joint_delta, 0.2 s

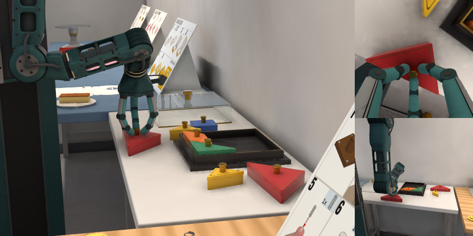R joints -54 -13 118 41 -103 98, 150 217 48, 0 0 -100, 83 -55 0, 21, tips 0 -18 153, 16 9 153, -16 10 153. Torso joints 811. Base. Camera 1312 -770 439, -70 68 -23, 70 71 -2

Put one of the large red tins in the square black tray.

R501500495499504496490t500505500i495497500m505497500 B500500500
